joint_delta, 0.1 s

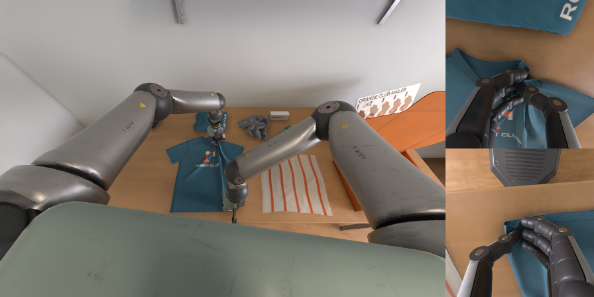R joints 80 3 -127 114 -59 -24 100, 282 -19 839, 0 0 -100, -13 99 0, 0, tips 0 -7 141, 23 12 145, 0 11 145, -23 10 145. L joints 81 4 -127 49 -55 16 -119, 630 112 839, 0 0 -100, 13 -99 0, 0, tips 0 3 141, 23 2 142, 0 -12 146, -23 1 142. Torso joints 852. Base. Head 7 57. Camera 125 9 1565, 53 7 -84, 13 -99 0

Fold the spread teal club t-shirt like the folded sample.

R500500500500500500500505t500496502i500501500m500500501r500501500 L499499499498501500500500t500482489i500504498m500518493r500504498 E500500
